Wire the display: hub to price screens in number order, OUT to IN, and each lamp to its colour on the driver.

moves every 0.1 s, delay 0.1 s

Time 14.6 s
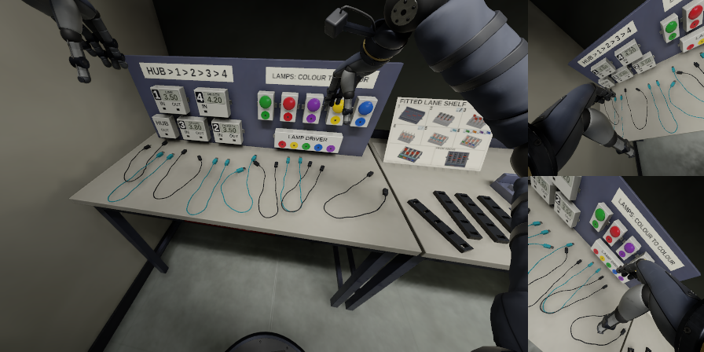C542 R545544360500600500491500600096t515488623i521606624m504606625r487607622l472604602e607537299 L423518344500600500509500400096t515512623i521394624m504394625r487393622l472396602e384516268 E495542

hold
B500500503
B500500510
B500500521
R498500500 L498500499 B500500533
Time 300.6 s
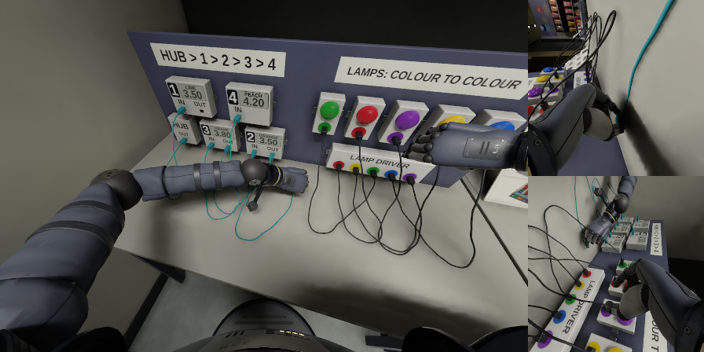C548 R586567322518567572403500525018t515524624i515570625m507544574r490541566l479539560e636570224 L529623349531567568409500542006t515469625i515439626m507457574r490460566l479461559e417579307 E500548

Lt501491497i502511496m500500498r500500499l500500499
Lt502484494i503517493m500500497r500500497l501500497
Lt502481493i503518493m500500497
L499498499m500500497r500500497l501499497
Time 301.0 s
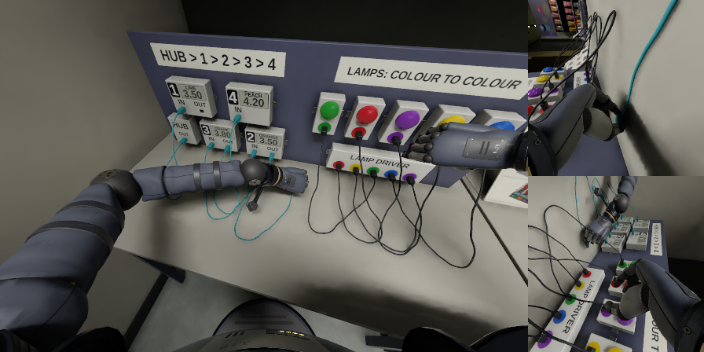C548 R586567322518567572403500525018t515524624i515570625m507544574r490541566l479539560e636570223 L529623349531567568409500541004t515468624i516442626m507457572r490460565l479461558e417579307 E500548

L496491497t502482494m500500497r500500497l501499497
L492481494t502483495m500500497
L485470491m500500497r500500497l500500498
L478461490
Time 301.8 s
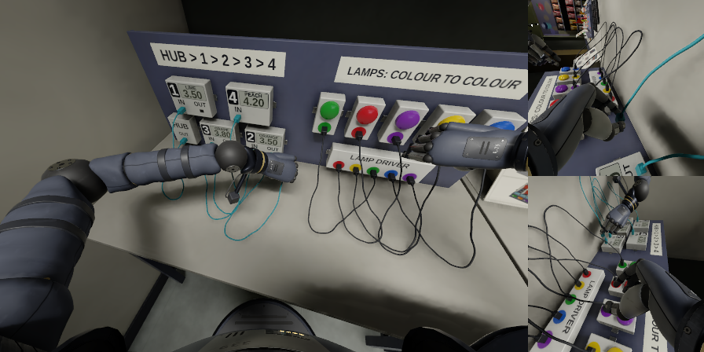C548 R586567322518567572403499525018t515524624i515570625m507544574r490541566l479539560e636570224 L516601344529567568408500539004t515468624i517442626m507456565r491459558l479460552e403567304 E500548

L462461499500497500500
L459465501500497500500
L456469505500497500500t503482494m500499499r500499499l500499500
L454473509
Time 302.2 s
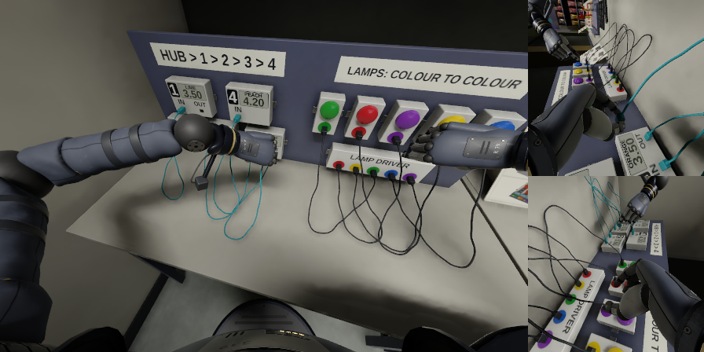C548 R586567322518567572403499525018t515524624i515570625m507544574r490541566l479539560e636570224 L499584343527566570407500536004t515468624i517442626m507455563r490458557l479459551e390557296 E500548

L452478513499498500500
L451482517500497500500
L451486519500497500500e481497477
L451490521500497500500e485497480
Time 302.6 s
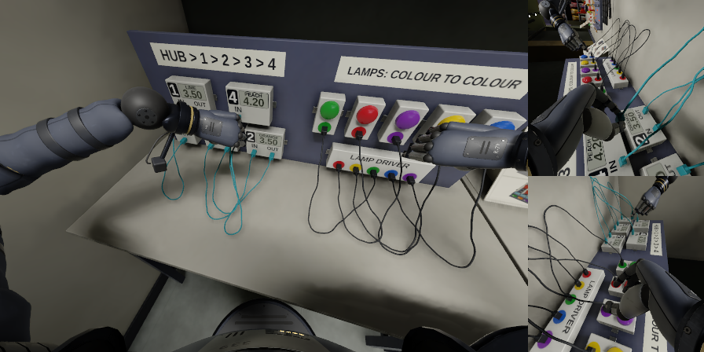C548 R586567322518567572403499525018t515524624i515570625m507544574r490541566l479539560e636570224 L479574348525566571405501532005t516468624i517442626m507455563r490458556l478458551e378554284 E500548

L452493524500497500500
L453498528500497501500
L456503532500498501500
L460507535500498500500
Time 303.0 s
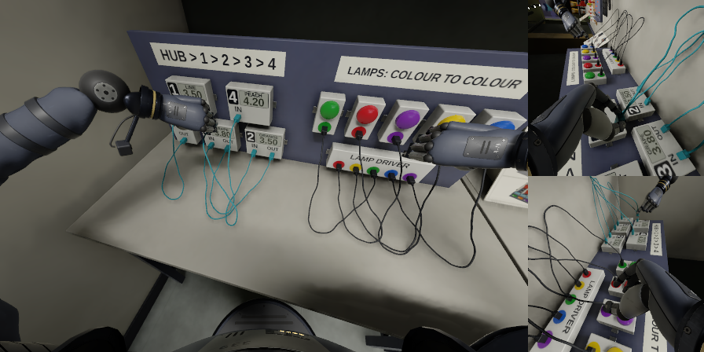C548 R586566322518567572403499525018t515524624i515570625m507544574r490541566l479539560e636570224 L458571359522566572404501529005t516468624i517442626m507455563r490458556l478458551e373555277 E500548

L467509538500498500500
L474510539
L485508533e513502518
L495504525e512498516
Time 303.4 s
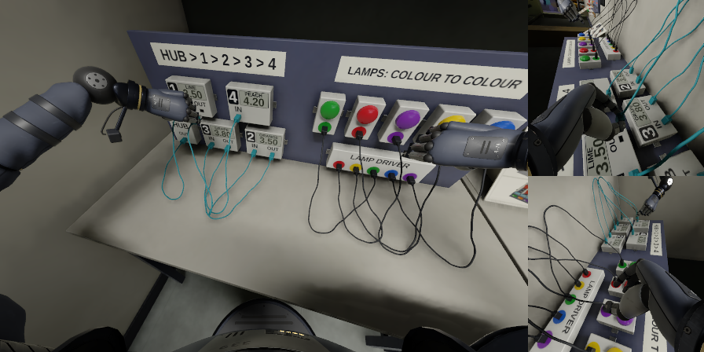C548 R586566322518567572403500525018t515524624i515570625m507544574r490541566l479539560e636570224 L443575374520567572404501527005t516468624i517442626m507455563r490458556l478458551e376558281 E500548

L500500513
hold
hold
L500500500500499500500
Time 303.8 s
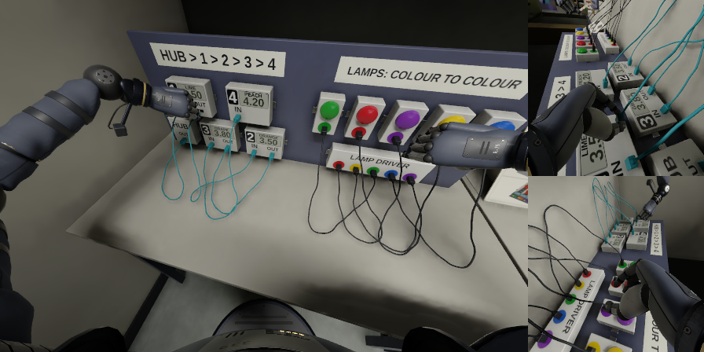C548 R586567322518567572403500525018t515524624i515570625m507544574r490541566l479539560e636570223 L441576381520567572404501527005t516468624i517442626m507455563r490458556l478458551e379558285 E500548

hold
hold
L500499500
hold
L500499501500500499500
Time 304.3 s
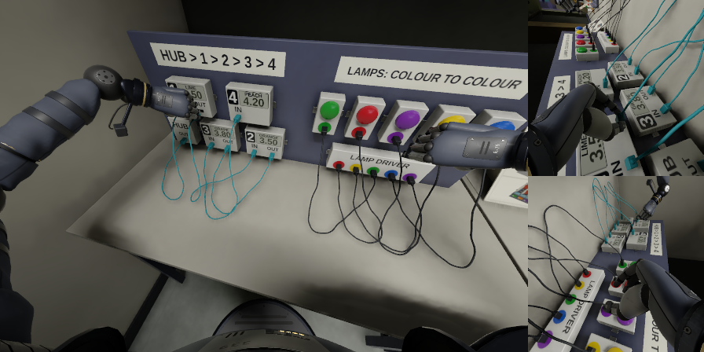C548 R586567322518567572403500525018t515524624i515570625m507544574r490541566l479539560e636570224 L441576381519567572403500526005t516468624i517442626m507455563r490458556l478458551e379558285 E500548

L501499503499500498500
L502499505499500497500t504482494r500499499
L502500505
L501500505
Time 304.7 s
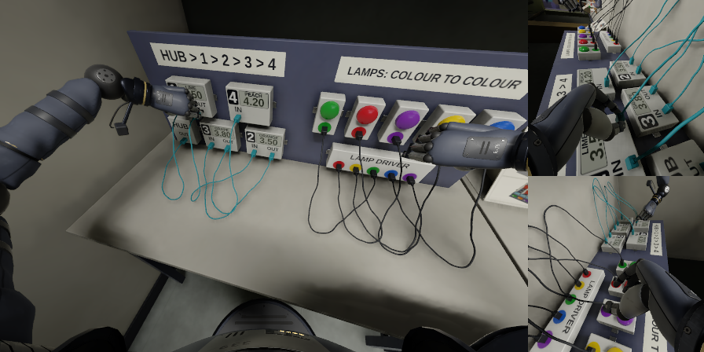C548 R586567322518567572403500525018t515524624i515570625m507544574r490541566l479539560e636570224 L442575383521567571403503526005t516468624i517442626m507455563r490457556l478458551e380558286 E500548

L501500505
L501500505
L500500505
L499500504
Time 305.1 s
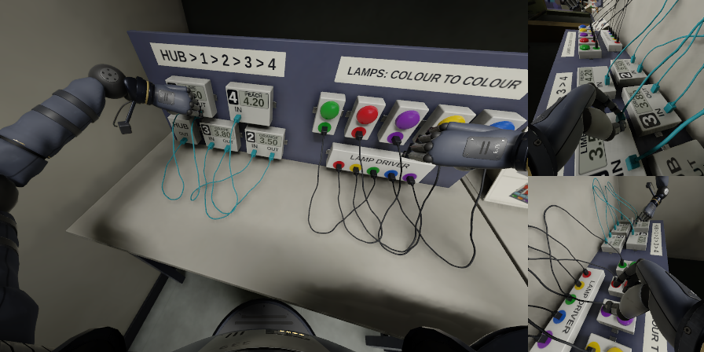C548 R586567322518567572403500525018t515524624i515570625m507544574r490541566l479539560e636570224 L442576385522567571403504526005t518468624i517442626m507455563r490457556l478458551e381558288 E500548

hold
hold
L499501506t501479492i503522491
L499501508t502468485i505532483m500501501r500500501
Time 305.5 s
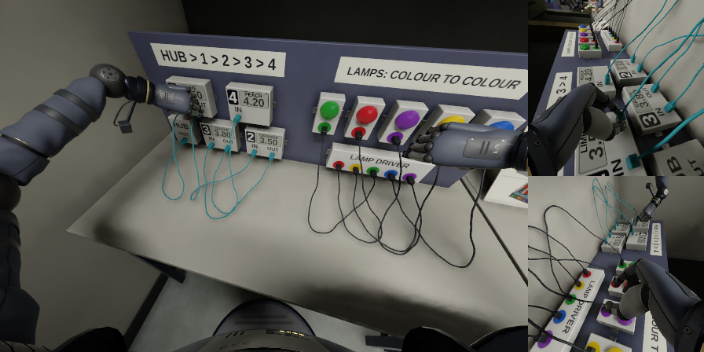C548 R586567322518567572403500525018t515524624i515570625m507544574r490541566l479539560e636570224 L442576385522567571404504526004t518467624i517441626m507455563r490457556l478458551e382558289 E500548

L499501510t503464483i507536480
L499501513t503465483
L499502514m500500499r500500499
L499502513
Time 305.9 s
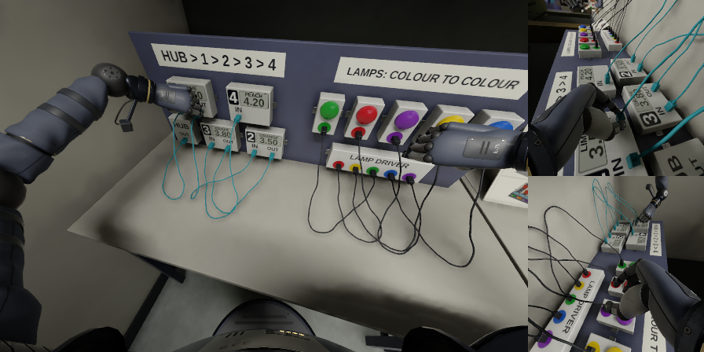C548 R586566322518567572403499525018t515524624i515570625m507544574r490541566l479539560e636570224 L442576387522567571404504527003t517466624i516441626m507456563r490457557l478458551e383559291 E500548

L498502514
L498502517
L498503519
L498503520t501466483i507537479
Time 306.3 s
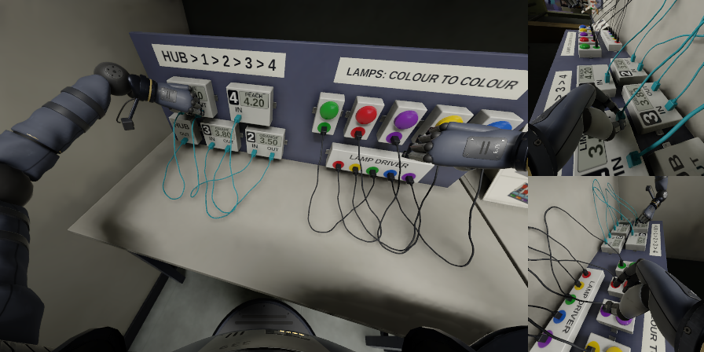C548 R586566322518567572403499525018t515524624i515570625m507544574r490541566l479539560e636570225 L442576389523568570404504527002t519465624i516441626m507455562r490457556l478458551e385559293 E500548

L498503522
L498504521
R500502505499500500500 L497503520
L498503520
